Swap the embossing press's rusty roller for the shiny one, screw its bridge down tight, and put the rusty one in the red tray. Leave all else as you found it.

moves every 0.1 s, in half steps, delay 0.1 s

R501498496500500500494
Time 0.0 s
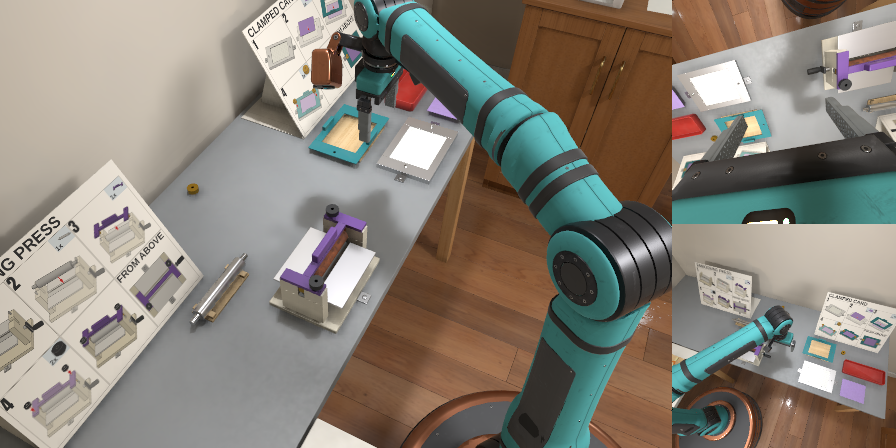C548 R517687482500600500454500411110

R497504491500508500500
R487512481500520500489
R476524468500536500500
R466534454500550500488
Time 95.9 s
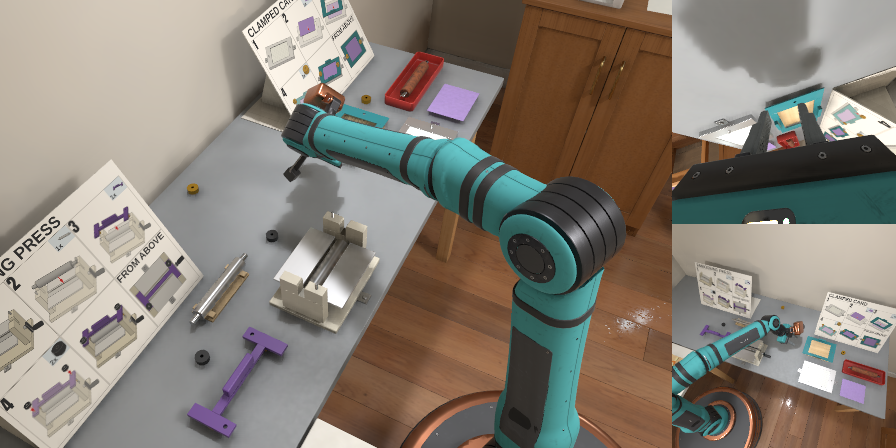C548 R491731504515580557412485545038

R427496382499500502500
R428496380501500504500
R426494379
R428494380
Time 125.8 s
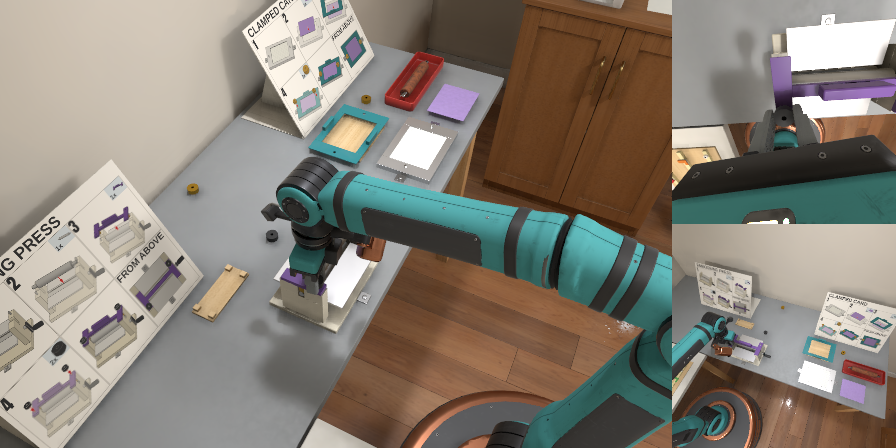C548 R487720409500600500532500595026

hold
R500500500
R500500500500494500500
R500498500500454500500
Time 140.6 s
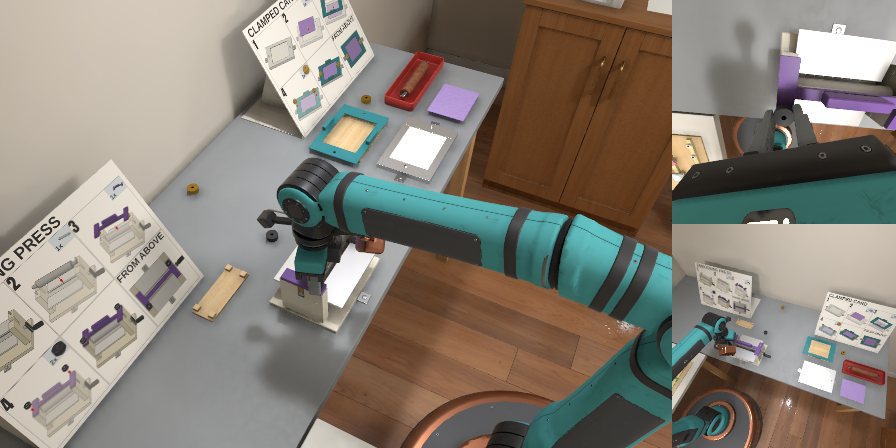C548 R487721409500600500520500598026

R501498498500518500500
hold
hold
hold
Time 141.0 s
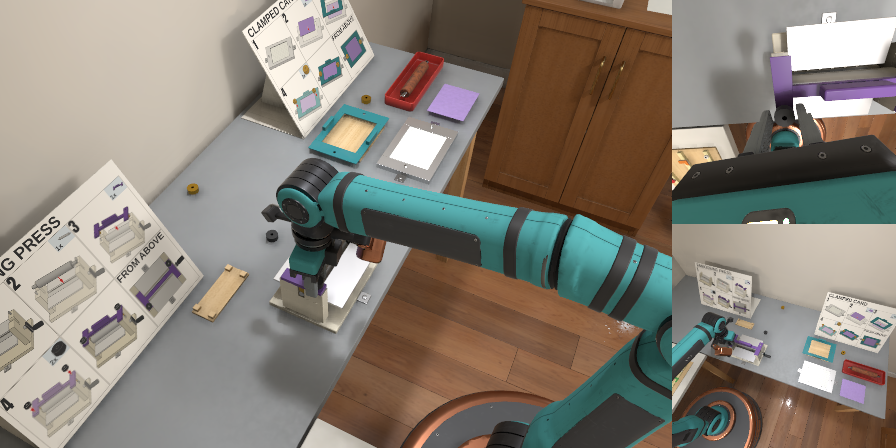C548 R487721409500600500532500595034

R502498501500454500500
R502498501500406500500
R502498499500372500500
R502498499502360501500
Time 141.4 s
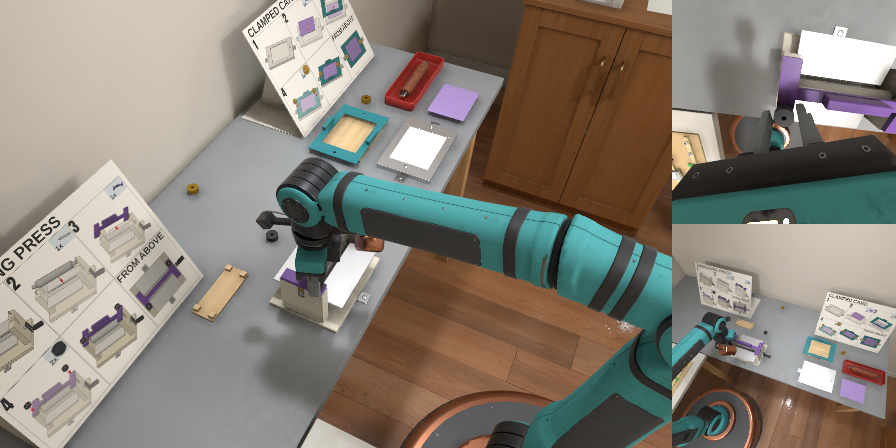C548 R487721409500600500502500600034

R502498499502358501500
R502498499502358501500
R501498498500358500500
R501498498500358500500
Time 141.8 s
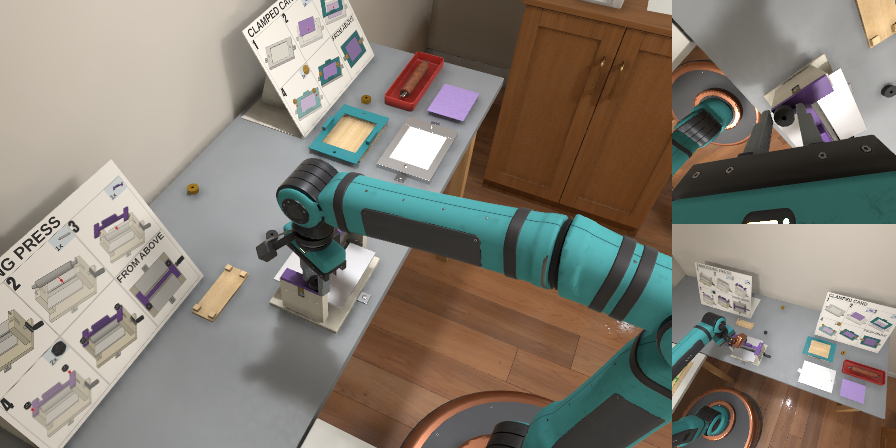C548 R487721409500600500428500569034

R502496499500356500500
R502496501499356502500
R502498501499356502500
R502498501499358502500
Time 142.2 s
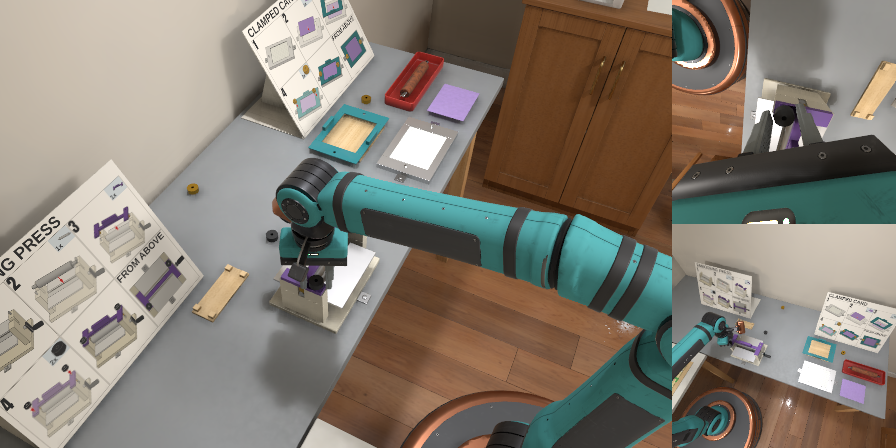C548 R487721409500600500400500493034

R502498499500358500500
R502498499500358500500
R501498498500358500500
R501498498499356502500
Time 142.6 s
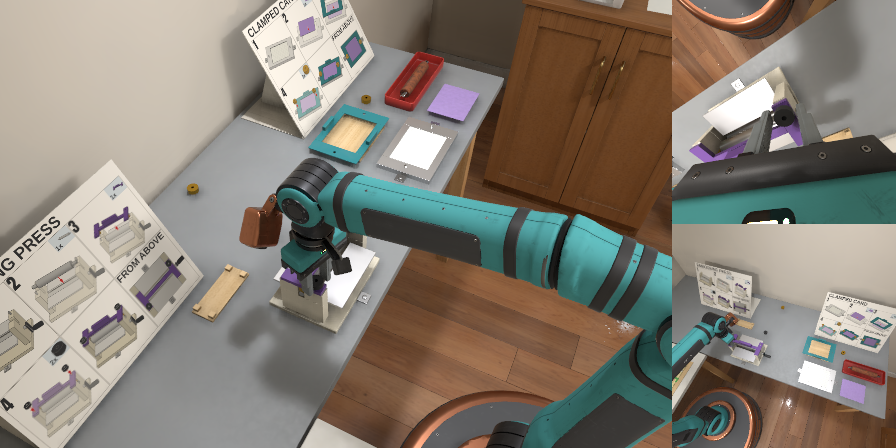C548 R487721409500600500438500421034

R501498498499356502500
R502498499500356500500
R502498501500358500500
R502498501500358500500
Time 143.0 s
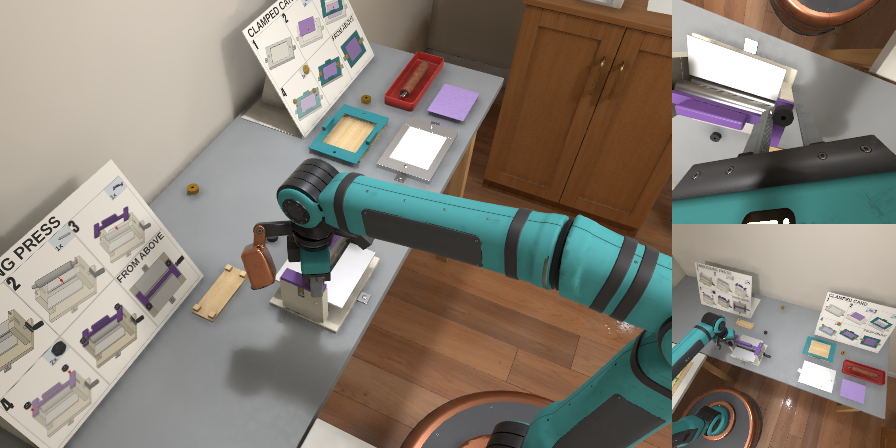C548 R487721409500600500517500402034

R502498501500358500500
R502498499500358500500
R501498498500356500500
R501498498501356498500
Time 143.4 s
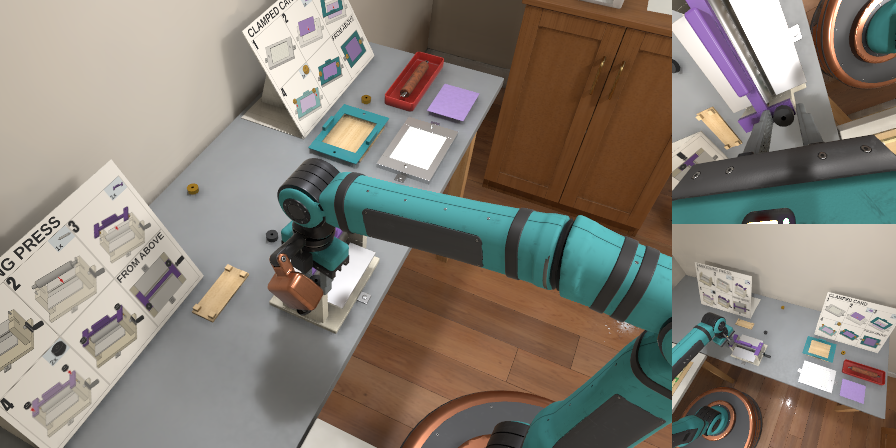C548 R487721409499600500584501446034

R501498498501358498500
R502498499501358498500
R502498501500358500500
R502498501500364500500
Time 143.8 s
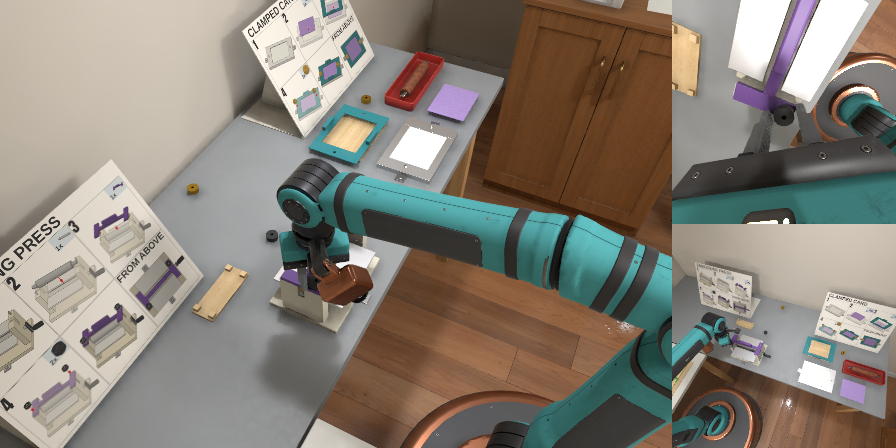C548 R487721409500600500599500517034

R502498501500402500500
R501498498
hold
R501498498500496500466
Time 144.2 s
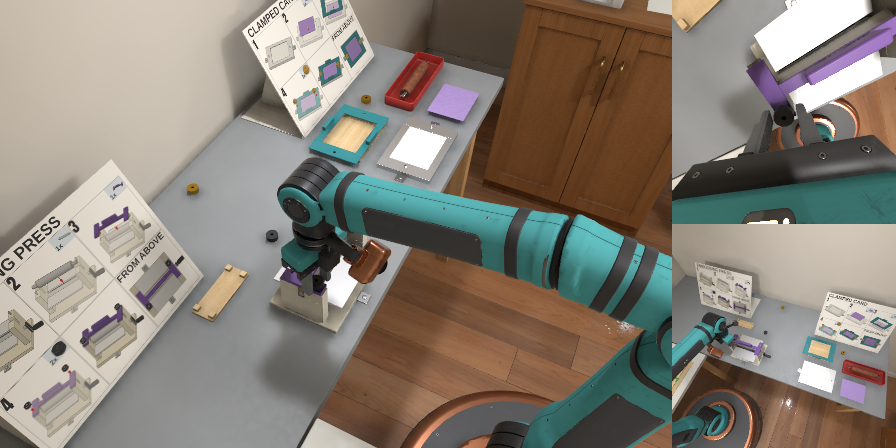C548 R487721409500600500570500572034

hold
hold
hold
R502498499500508500500
R502498499500546500500
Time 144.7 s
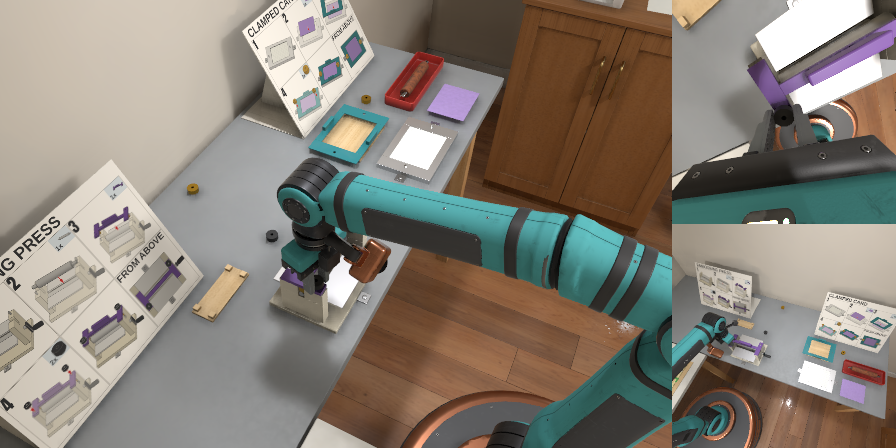C548 R487721409500600500569500572026

R502498499500590500500
R502498499500622500500
R502498499500634500500
R502498499500638500500
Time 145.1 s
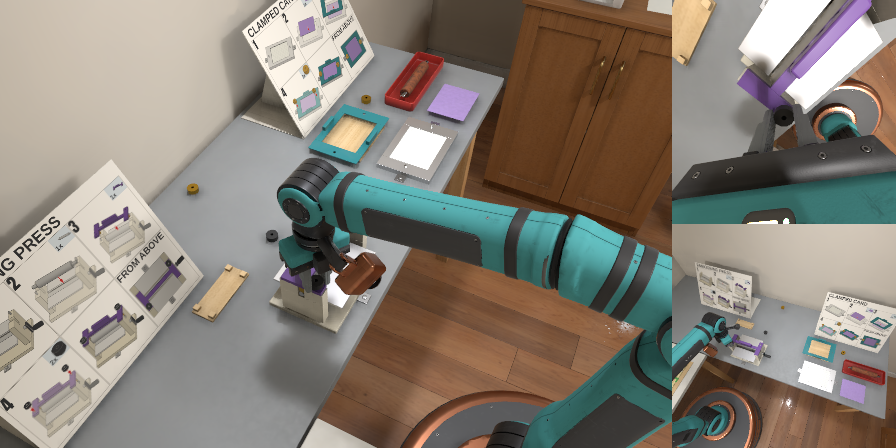C548 R487721409500600500592500539026

R502498499500638500500
R502498499500640500500
R502498499500640500500
R502498499500640500500
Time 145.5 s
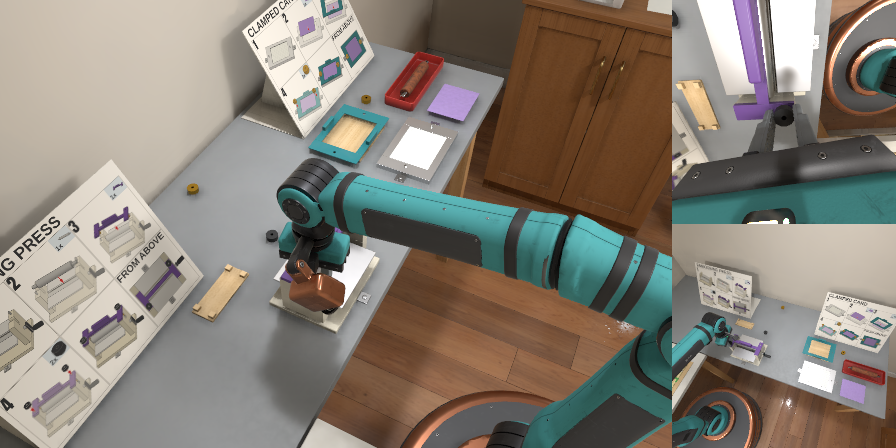C548 R487721409500600500592500460026

R502498499500640500500
R502498499500640500500
R502498499500640500500
R502498499500640500500
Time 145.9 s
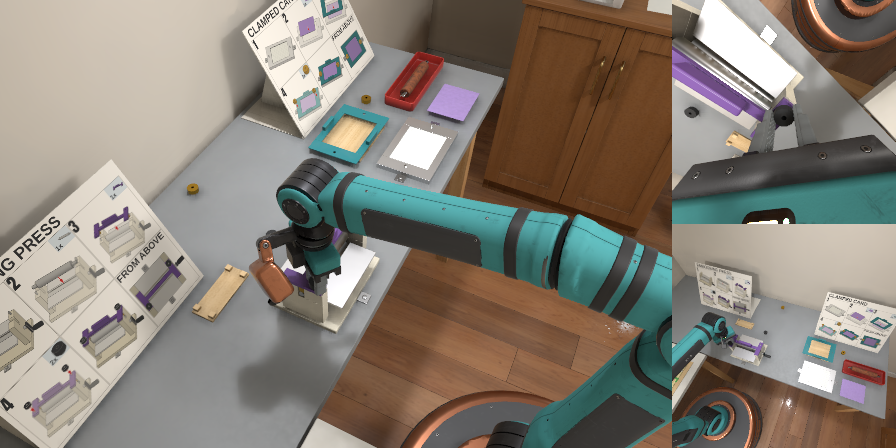C548 R487721409500600500534500406026

R502498499500640500500
R502498499500640500500
R502498499499640502500
R502498499499640502500
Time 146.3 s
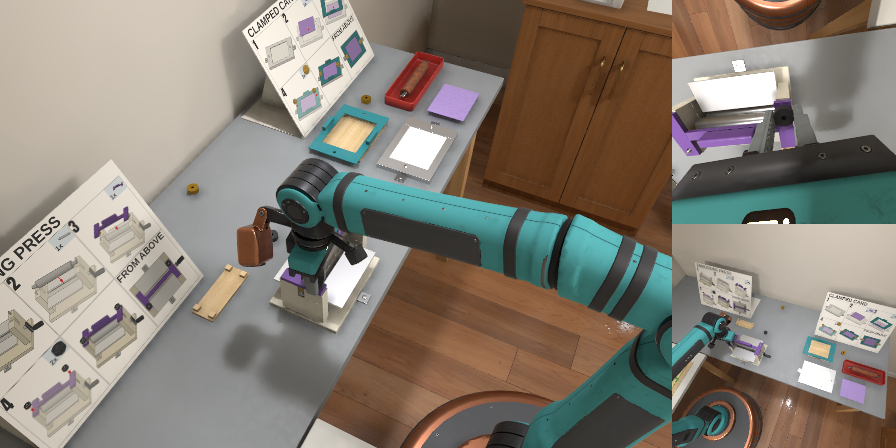C548 R487721409500600500454500411026

R502498499500640500500
R502498499500640500500
R502498499500640500500
R502498499500640500500
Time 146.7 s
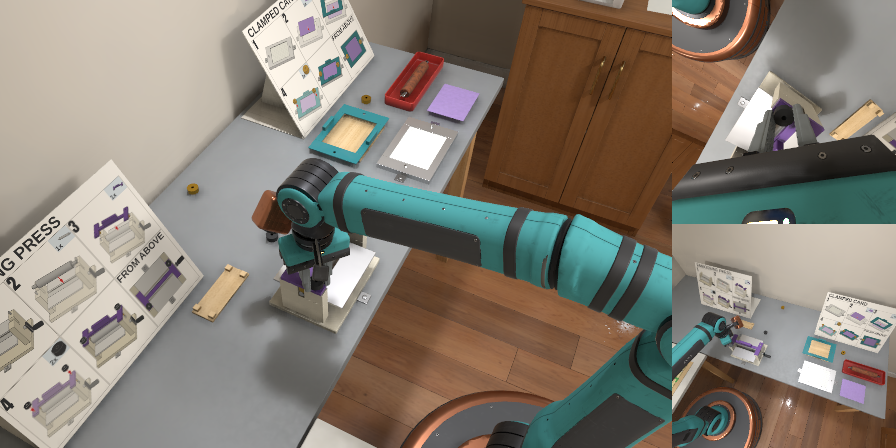C548 R487721409500600500404500473026

R502498499500640500500
R502498499500640500500
R502498499500640500500
R501498498500638500500
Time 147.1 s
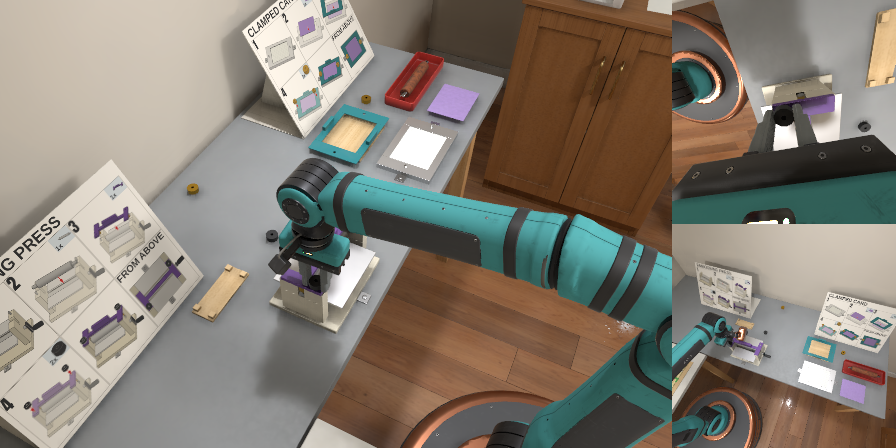C548 R487721409500600500414500551026

R501498498500638500500
R501498498500640500500
R502498499500636500500
R502498499500608500500
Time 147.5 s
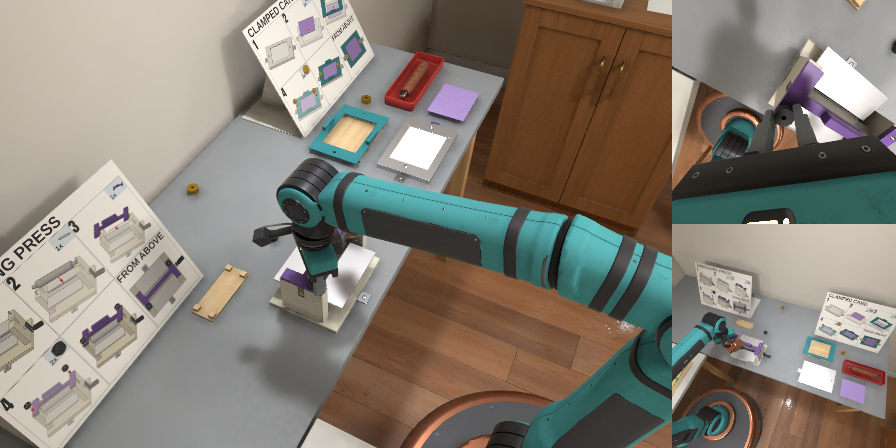C548 R487721409500600500468500595026

R502498499500574500510
R502498499500540500508
hold
R501498498500506500500
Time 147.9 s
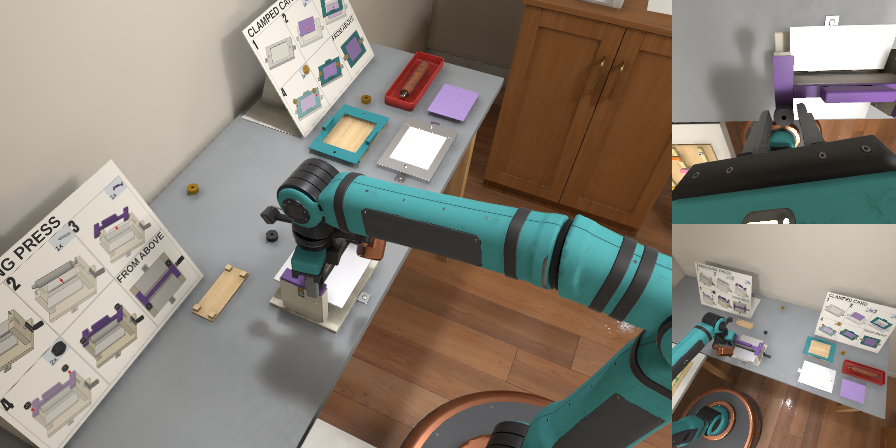C548 R487721409500600500529500596034

hold
hold
hold
R502498501500454500500
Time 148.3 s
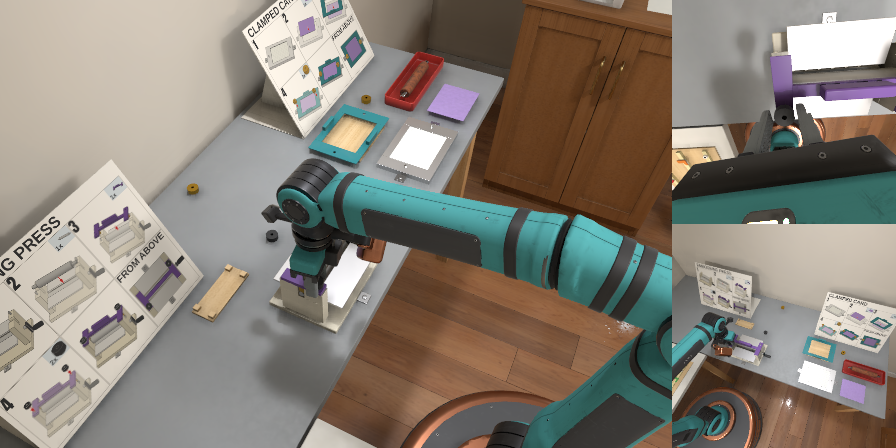C548 R487721409500600500532500595034

R502498501500408500500
R502498501500372500500
R501498498500360500500
R501498498502358501500
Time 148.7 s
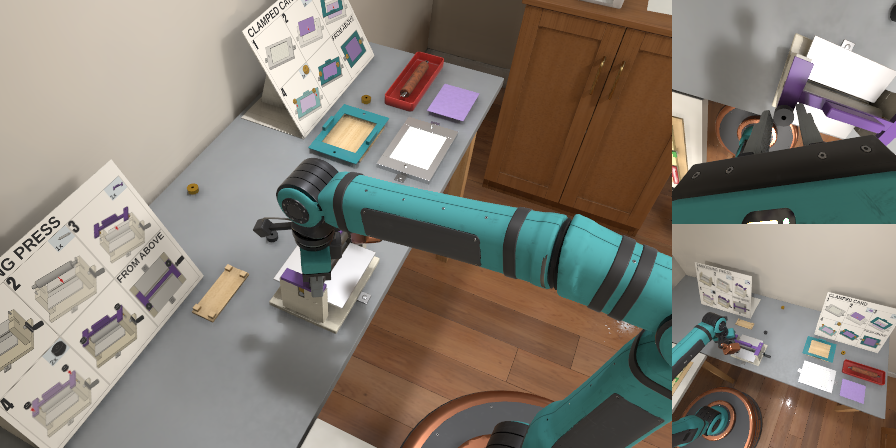C548 R487721409500600500481500598034

R501498498502358501500
R502498499499358502500
R502498499500356500500
R502498499500356500500
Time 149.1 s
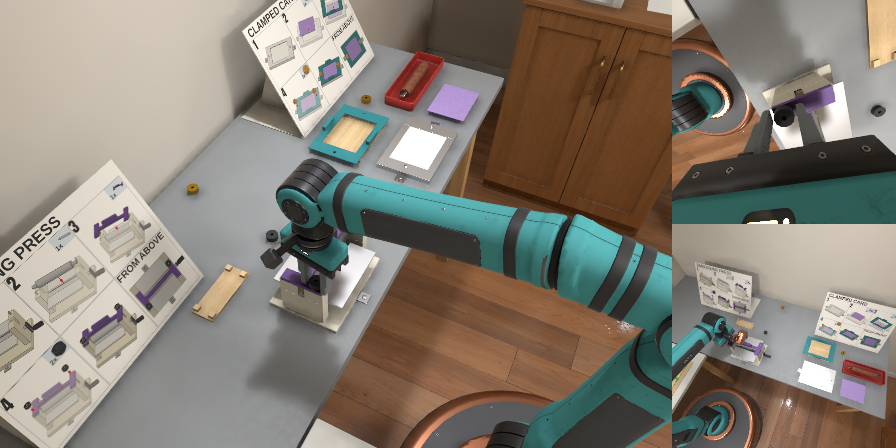C548 R487721409500600500415500552034

R502498499500356500500
R502498501499358502500
R502498501499358502500
R502498501499358502500
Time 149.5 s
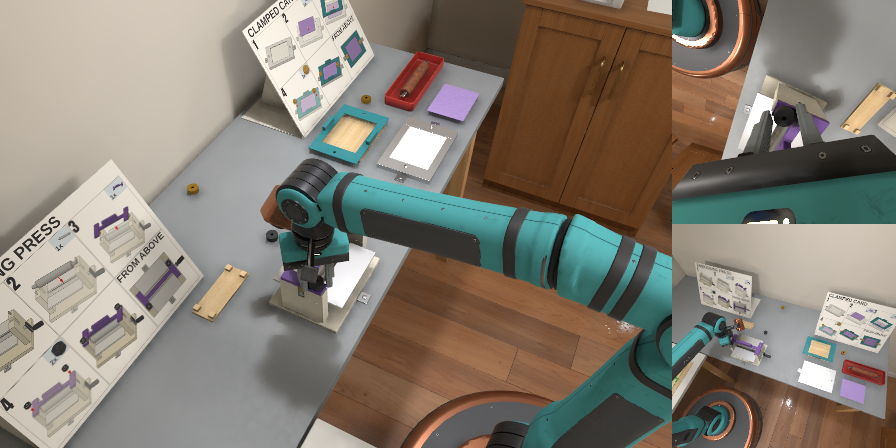C548 R487721409500600500404500472034

R501498498500358500500
R501498498500358500500
R501498498500358500500
R502498499499358502500
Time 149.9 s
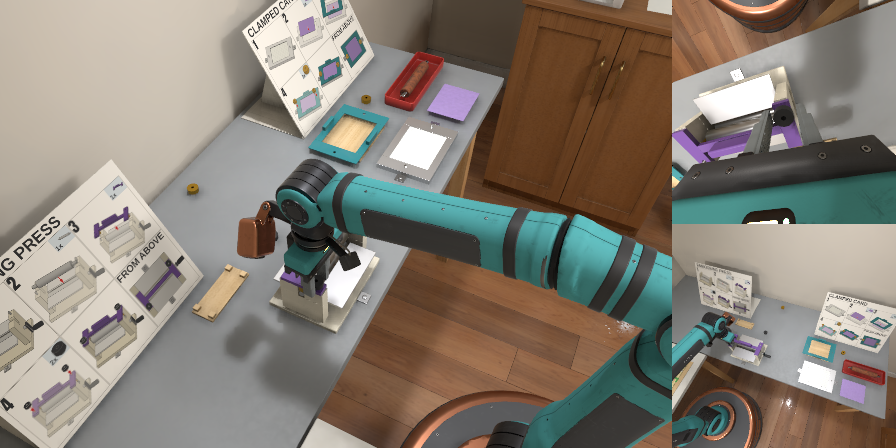C548 R487721409500600500456500410034

R502498499499356502500
R502498501500356500500
R502498501500356500500
R502498501500358500500
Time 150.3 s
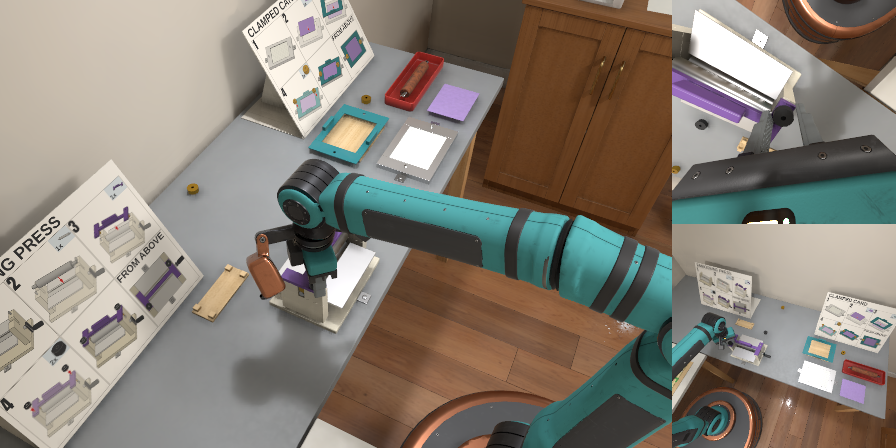C548 R487721409500600500538501407034

R502498499500358500500
R501498498500358500500
R501498498501358498500
R501498498501358498500
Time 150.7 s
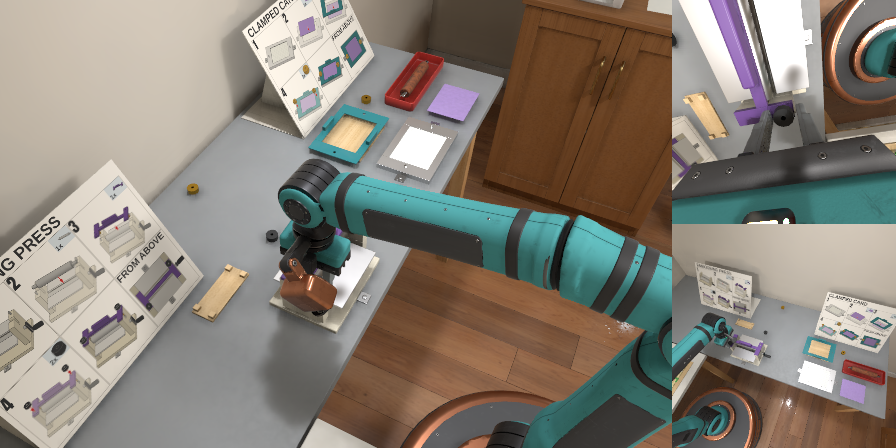C548 R487721409499600500594501465034

R502498499501358498500
R502498499500356500500
R502498501500364500500
R500498500500404500500
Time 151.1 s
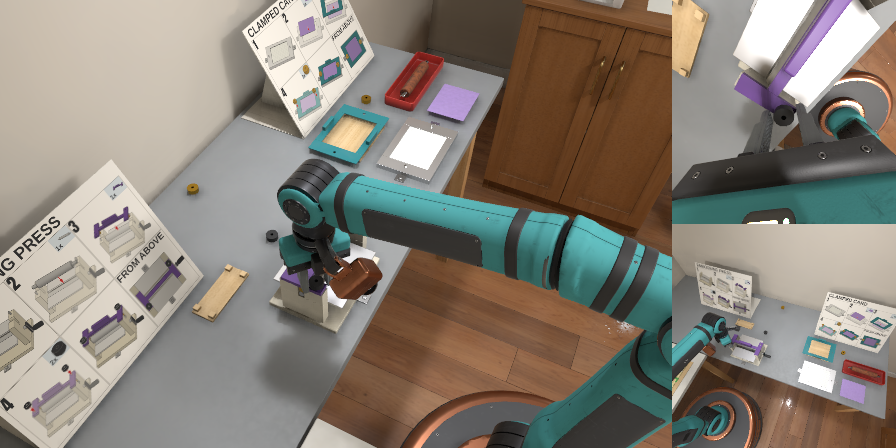C548 R487721409500600500589500546034

R500498500500448500500
hold
R502498499500496500466
hold
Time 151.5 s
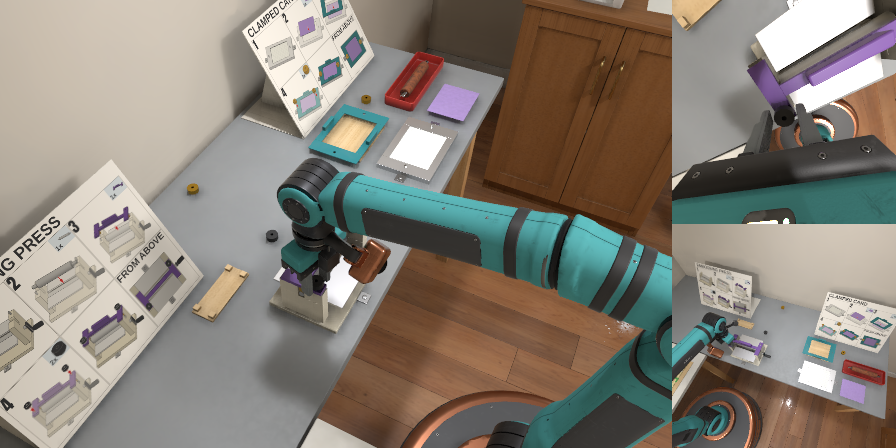C548 R487721409500600500569501572034

hold
hold
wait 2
R502498499500542500500
R502498499500586500500
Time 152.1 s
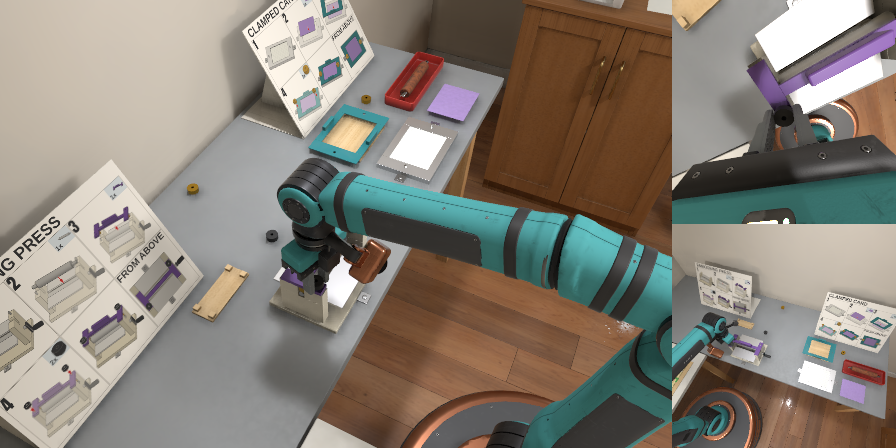C548 R487721409500600500569501572026

R502498499500618500500
R502498499500628500500
R502498499500632500500
R502498499500632500500
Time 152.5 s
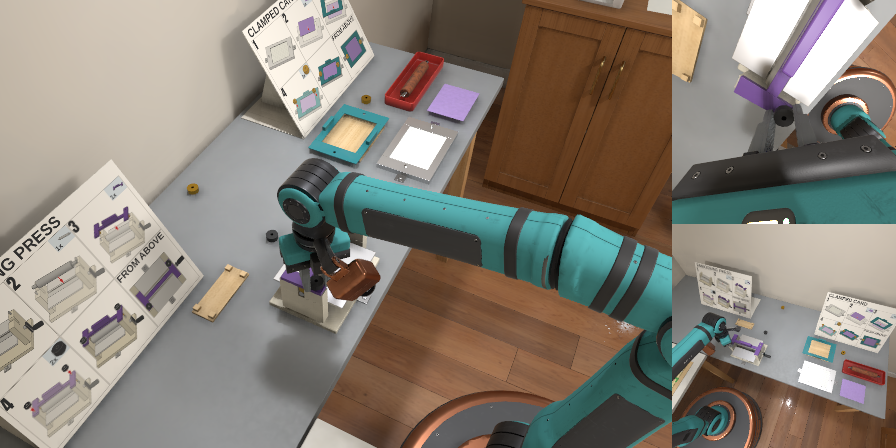C548 R487721409500600500597500523026

R502498499500634500500
R502498499500632500500
R502498499500632500500
R502498499498632499500
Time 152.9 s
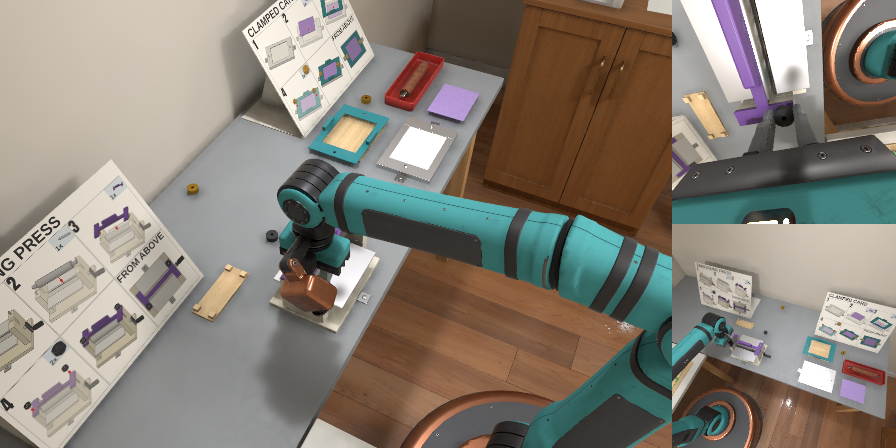C548 R487721409500600500586501448026

R501498498498634499500
R501498498500634500500
R501498498500634500500
R501498498500632500500
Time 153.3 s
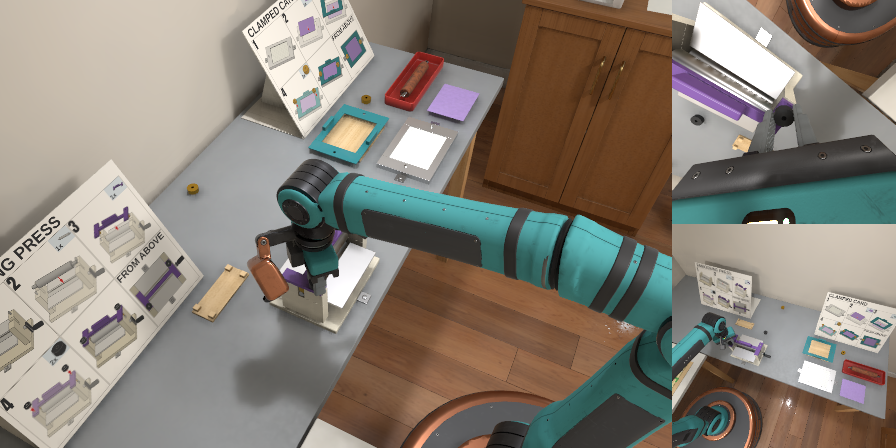C548 R487721409500600500525500403026

R502498499499632502500
R502498499499632502500
R502498499499632502500
R502498499499630502500
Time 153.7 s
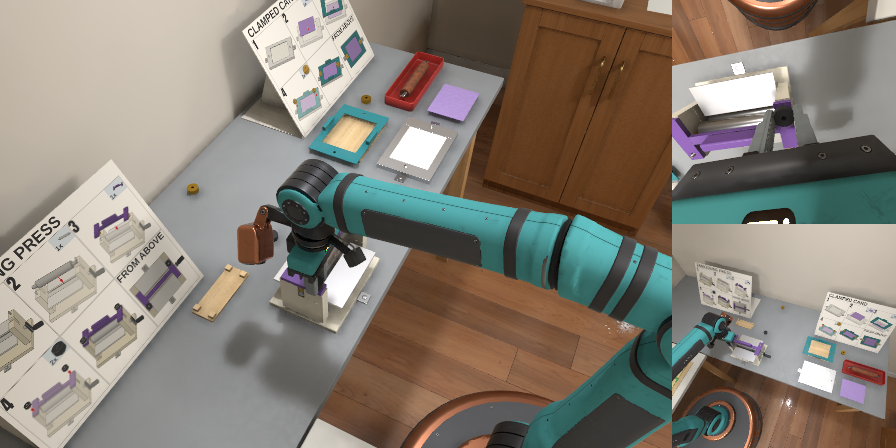C548 R487721409500600500450500413026

R501498498500620500500
R501498498500606500500
R502498499500596500500
R502498499500592500500
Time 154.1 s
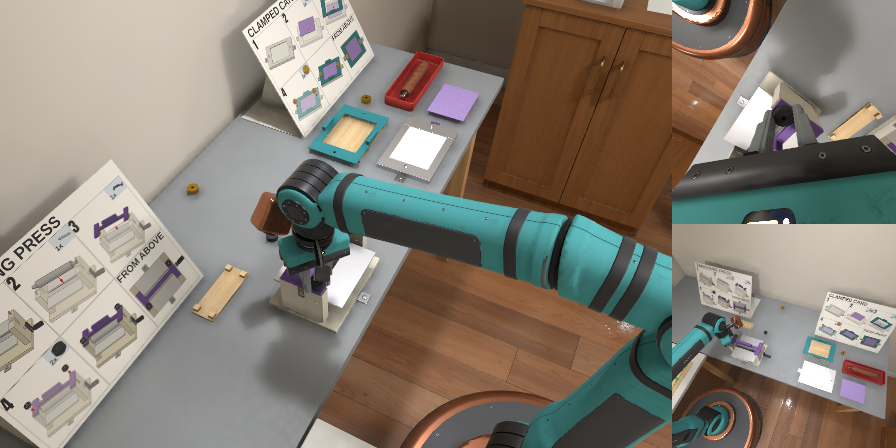C548 R487721409500600500406500467026

R502498499499590502500
R502498499499590502500
R502498499500590500500
R502498501501588498500
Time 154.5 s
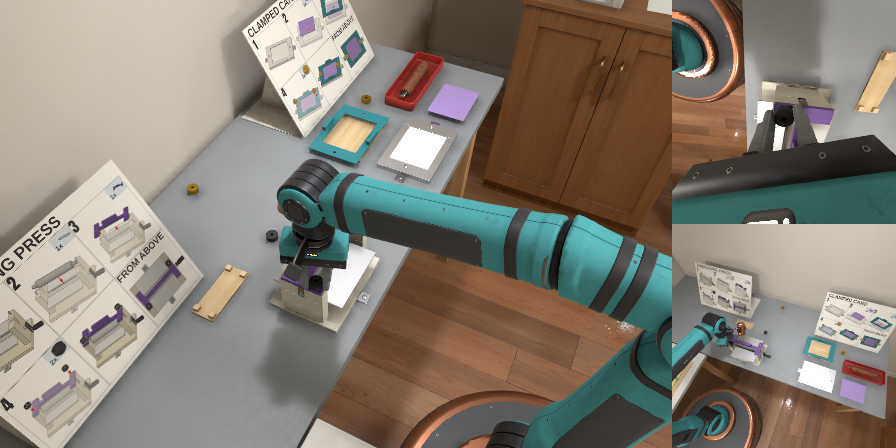C548 R487721409499600500402499519026

R502498501501572498500
R502498499500500500500
hold
hold
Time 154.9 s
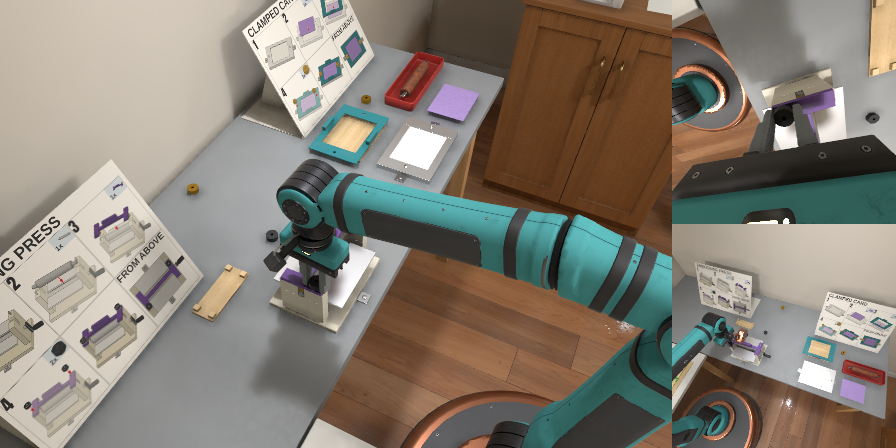C548 R487721409500600500415500553025

hold
hold
R501498498500496500517
hold
